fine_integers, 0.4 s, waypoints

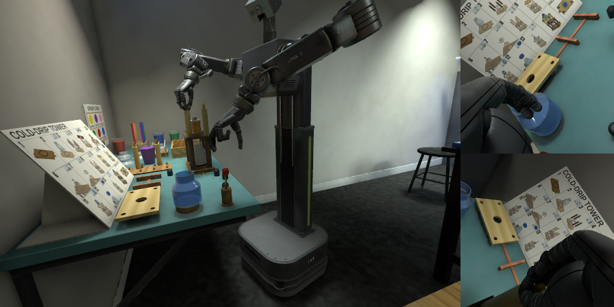R 498 -16 1026, 1 0 -100, 94 33 1, 1, tips 14 31 103, 19 42 104, 5 47 104, -8 34 49, -18 34 44. L 501 300 906, 0 0 -100, -87 50 0, 65, tips 13 0 105, 20 -78 105, 5 -78 105, -8 -34 55, -18 -33 50. Base. Camera 803 832 1032, -49 -84 -24, -85 52 -7
49767,-1572,102607,18103,25612,150,66,1395,3126,10348,1949,4242,10395,535,4662,10426,-780,3363,4887,-1764,3376,4363,50055,30031,90561,15717,-27180,27,6522,1256,-26,10481,1983,-7793,10549,530,-7824,10545,-807,-3374,5543,-1793,-3300,4978,0,0,0

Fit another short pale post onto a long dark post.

49906,-1688,102749,18154,25652,13,0,1485,4565,9828,1827,3908,10226,428,3858,10112,-881,3464,4816,-1765,3478,4306,50291,29989,90463,15706,-27168,-3,6534,1260,-32,10482,1980,-7811,10547,522,-7781,10542,-809,-3376,5554,-1737,-3309,4911,-23,-5,0
